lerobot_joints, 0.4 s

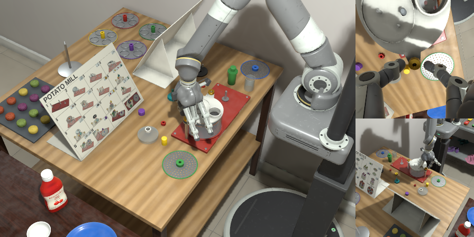R joints -13 32 10 122 -19 31 -129, 478 166 141, 1 0 -100, -89 46 -1, 37, tips 0 -32 176, 30 125 157, 0 29 178, -30 125 157. Torso joints 894. Camera -149 1188 1373, 38 -58 -72, -84 -55 0
{"j1.pos": -13.0, "j2.pos": 31.6, "j3.pos": 9.8, "j4.pos": 121.8, "j5.pos": -19.5, "j6.pos": 31.4, "j7.pos": -129.2, "grip.pos": 25, "thumb_x.pos": 0.0, "thumb_y.pos": -31.5, "thumb_z.pos": 176.1, "index_x.pos": 30.3, "index_y.pos": 124.8, "index_z.pos": 156.5, "middle_x.pos": 0.0, "middle_y.pos": 29.1, "middle_z.pos": 178.3, "ring_x.pos": -30.3, "ring_y.pos": 124.6, "ring_z.pos": 157.2, "t1.pos": 894.0}

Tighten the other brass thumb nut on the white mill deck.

{"j1.pos": -13.1, "j2.pos": 31.5, "j3.pos": 9.7, "j4.pos": 121.8, "j5.pos": -19.4, "j6.pos": 31.4, "j7.pos": -129.0, "grip.pos": 15, "thumb_x.pos": 0.0, "thumb_y.pos": -21.5, "thumb_z.pos": 175.7, "index_x.pos": 30.3, "index_y.pos": 125.9, "index_z.pos": 155.5, "middle_x.pos": 0.0, "middle_y.pos": 22.9, "middle_z.pos": 178.8, "ring_x.pos": -30.3, "ring_y.pos": 127.6, "ring_z.pos": 154.1, "t1.pos": 894.0}
